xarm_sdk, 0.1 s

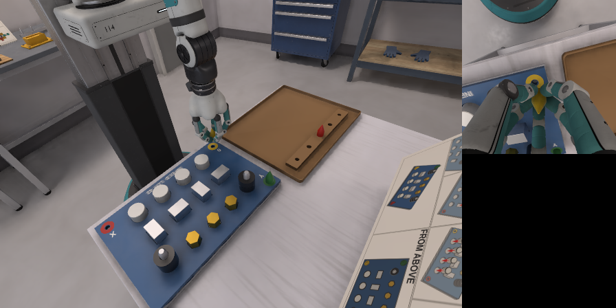R 457 3 65, 1 1 -100, 94 35 1, 14, tips 0 -16 147, 16 -5 147, 9 12 146, -8 11 147, -14 -4 146. Camera 874 -326 513, -51 48 -71, 74 67 -8
arm.set_servo_cartesian([456.8, 2.6, 65.5, 179.5, -0.2, 110.5])
arm.set_gripper_position(75)
arm.move_thumb(0.0, -16.2, 146.9)
arm.move_index(15.5, -4.8, 147.0)
arm.move_middle(8.9, 11.9, 146.1)
arm.move_ring(-8.5, 11.2, 146.8)
arm.move_little(-14.2, -4.4, 146.2)

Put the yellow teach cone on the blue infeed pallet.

arm.set_servo_cartesian([453.4, -3.1, 55.9, 179.7, 0.1, 110.4])
arm.set_gripper_position(0)
arm.move_thumb(0.0, -4.1, 140.6)
arm.move_index(-1.2, -0.6, 137.4)
arm.move_middle(1.4, -0.6, 137.4)
arm.move_ring(0.9, -2.1, 137.6)
arm.move_little(0.5, -0.2, 137.3)
